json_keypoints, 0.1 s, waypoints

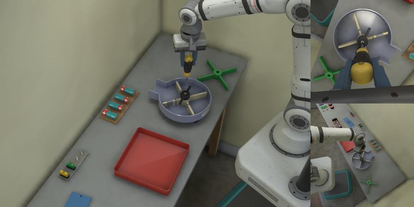R 487 116 270, 0 -1 -100, 61 79 0, 31. Base. Camera -209 954 1268, 48 -46 -75, -69 -72 0
{"arm": {"points": [487.1, 117.1, 389.7, 471.7, 96.0, 269.8, 502.8, 136.6, 269.6]}, "base": [0.0, 0.0, 0.000]}

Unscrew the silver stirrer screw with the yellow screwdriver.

{"arm": {"points": [489.2, 117.7, 390.0, 480.7, 111.3, 270.1, 497.3, 122.4, 270.0]}, "base": [-1.0, 0.0, 0.001]}
